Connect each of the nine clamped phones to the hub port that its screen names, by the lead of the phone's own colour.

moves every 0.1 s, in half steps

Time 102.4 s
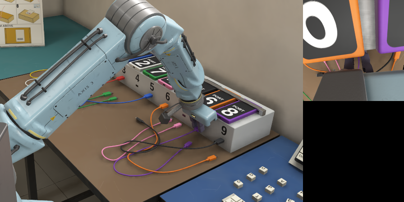C528 R539661516528593524563500422015e491565448

R498500498e505500494
R498500498500500500500
hold
hold
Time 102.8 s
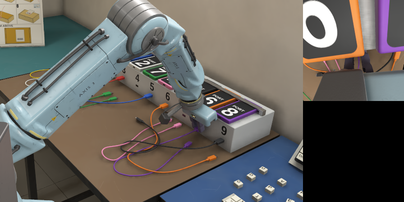C528 R539661516528593524563500423015e492565447

R498500498498500500510
R498500498498500500509
hold
hold
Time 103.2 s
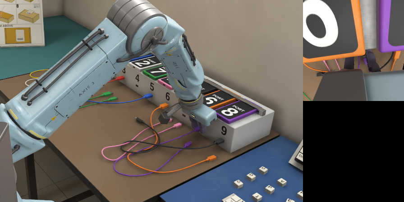C528 R538661516528593523564500423024e492565448

R496494498
R492484495
R476476504
R456476520500502500500
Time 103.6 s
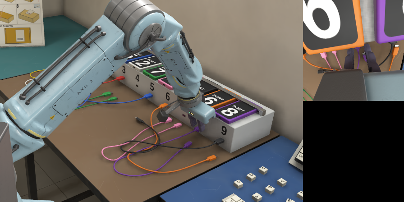C528 R536658515528593523563500423024e490563447

R439484537500502500496
R436492546
R443498543500502500500
R461500532
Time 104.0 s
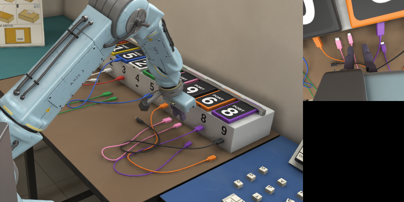C528 R523656524528593523562500422020e482559454

R479500516
R493500507
hold
hold
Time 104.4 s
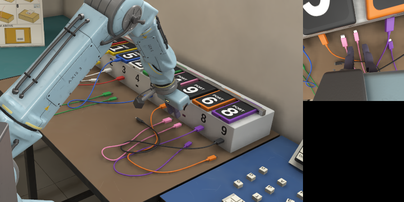C528 R520656526528593523562500422020e480559456

hold
R504512504500498500500
R509526507
R511540509500496502500
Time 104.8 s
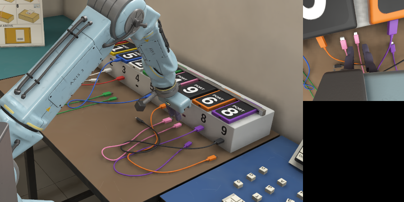C528 R521659528528593523563500422020e481561457

R513546509
R513538507500498500500
R506526505500498498480e513520509
R504512502e508512501
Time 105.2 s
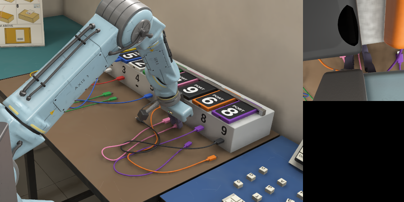C528 R523667529527593524565500424014e485567460

Re504504498
R504500498
hold
hold
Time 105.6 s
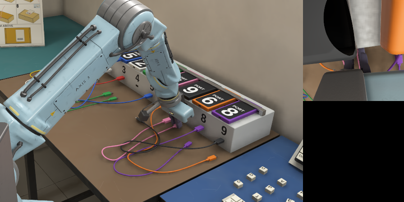C528 R524667529528593524564500424011e485568460

hold
R496488498
R490474501
R473456518
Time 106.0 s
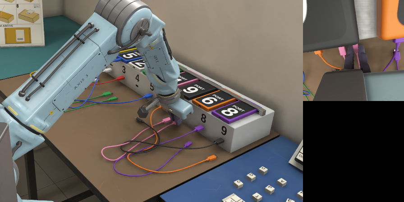C528 R523663529528593524564500423011e484566459

R457448540
R447442557500502500500
R441440563
R443444563
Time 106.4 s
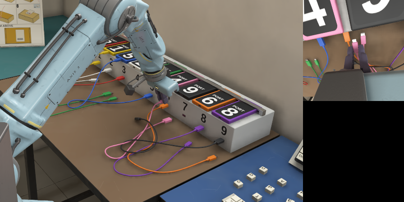C528 R511650541528593524564501423011e476561463

R451452558
R478474544
R501492530500502500500
R509500513
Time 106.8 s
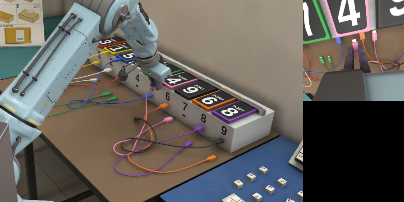C528 R507645549528593523563500422011e472562468

hold
hold
hold
R506500503
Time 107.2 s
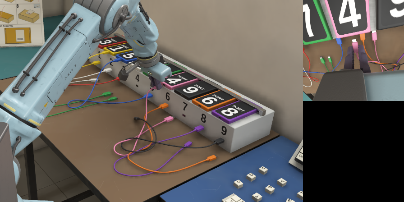C528 R507645550528593523563501422011e472563468

R509500507
R511500509
R509500507
R515502507502498500500
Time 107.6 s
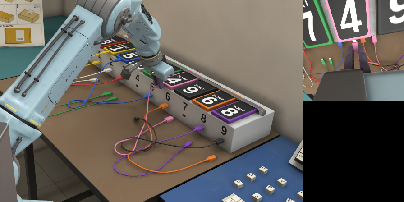C528 R509645551528593523563501422011e473564469

R521504508504498498500
R525504510504500496500
R527506508501500494500
R529506508
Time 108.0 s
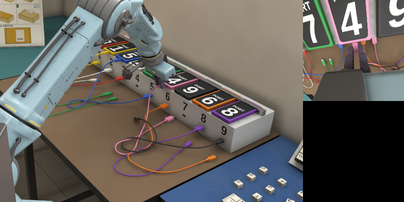C528 R510645552528593524563501423011e474566469

R527506508504498496500
hold
hold
R521504506
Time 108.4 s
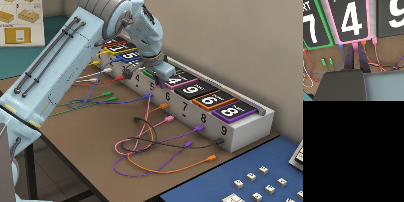C528 R510645552527593524564502423011e474566469

R514504503502500496500
R506502501500500498500
R500502498498500500500
R500500498
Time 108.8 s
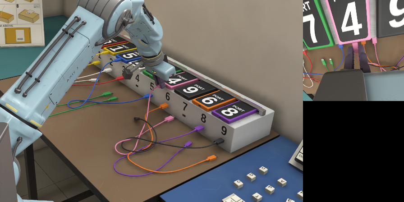C528 R510645552527593524564501423011e474565469

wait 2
R500502498500502500510
R500502498500502500509
hold
R500500498498500500500
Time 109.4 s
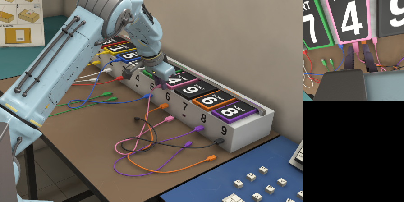C528 R510645552528593524563501422020e474565469

R498496498
R494488497
R493480487
R497478468500498500500e503472468
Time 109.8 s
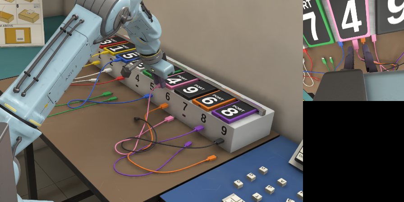C528 R509643551528593523563501422020e473563468

R508498453500496500500
R519530444500496500500
R520554450500496500503
R517558460500496500500
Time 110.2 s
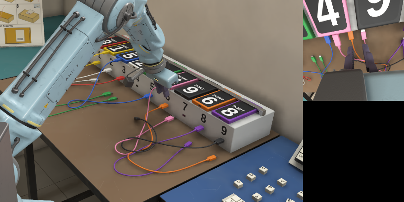C528 R512648540527593524565500424023e476560461

R512548473
R507534483
R503518490
R502508496
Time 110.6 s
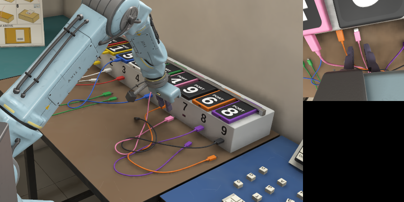C528 R513655536527593524566500425023e478561461

hold
hold
hold
R502512504500498500500
